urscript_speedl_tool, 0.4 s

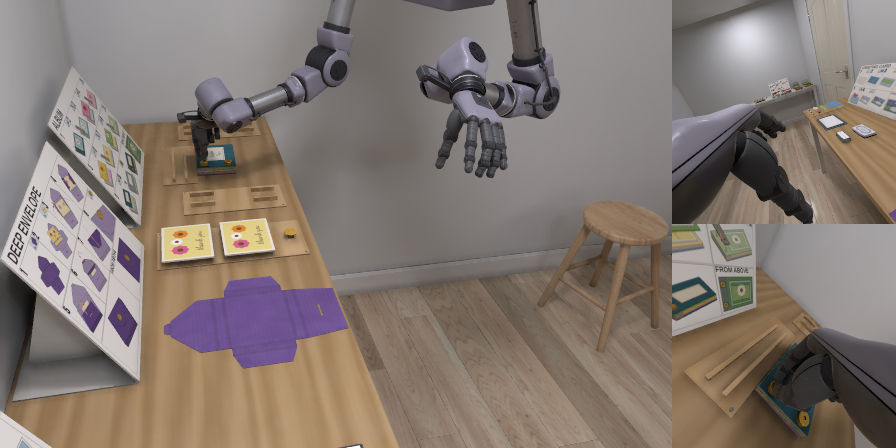R -338 693 1541, 0 100 2, -42 -2 91, 5, tips 15 37 124, 21 57 126, 5 57 126, -11 40 66, -27 38 60. L 223 452 988, -24 87 -42, -33 34 88, 96, tips 15 12 123, 26 -105 124, 5 -106 125, -16 -106 122, -40 -102 103. Base. Camera 752, 1 50 86, 100 -3 0

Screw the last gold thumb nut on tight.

speedl(in_tool([-0.005, -0.003, 0.000, 0.00, 0.03, -2.11]), a=5) # right
rq_move(242) # right
set_thumb([0.000, 0.000, 0.000]) # right
set_index([0.000, 0.000, 0.000]) # right
set_middle([0.000, 0.000, 0.000]) # right
set_ring([0.000, 0.000, 0.000]) # right
set_little([0.000, 0.000, 0.000]) # right
speedl(in_tool([0.000, 0.000, 0.000, 0.00, 0.00, 0.00]), a=5) # left
rq_move(0) # left
set_thumb([0.000, 0.000, 0.000]) # left
set_index([0.000, 0.000, 0.000]) # left
set_middle([0.000, 0.000, 0.000]) # left
set_ring([0.000, 0.000, 0.000]) # left
set_little([0.000, 0.000, 0.000]) # left
set_base([0.000, 0.000, 0.000])
